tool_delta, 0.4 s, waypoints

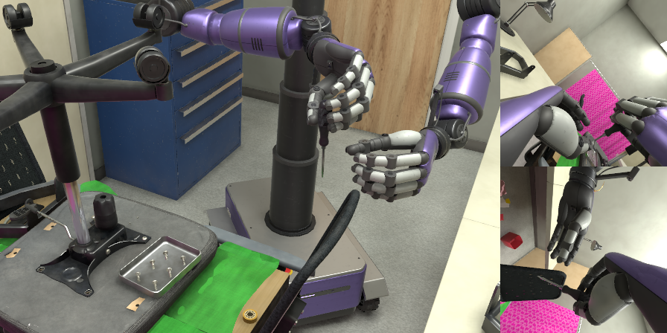R 186 557 1137, -47 28 -84, 85 -8 -51, 23, tips 27 57 217, 36 106 219, 7 106 219, -22 101 211, -48 106 191. L 281 656 1145, -99 -2 -13, -13 1 99, 30, tips 26 -54 218, 36 -110 219, 7 -110 219, -22 -111 213, -48 -115 191. Camera 1605, 1 52 86, 100 -2 0

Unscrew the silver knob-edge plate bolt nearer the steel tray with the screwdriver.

R504524482492501499485t507525493i499477491m500499500r500500500l500500500 L500500500499497500501t500500500i500500500l500499500
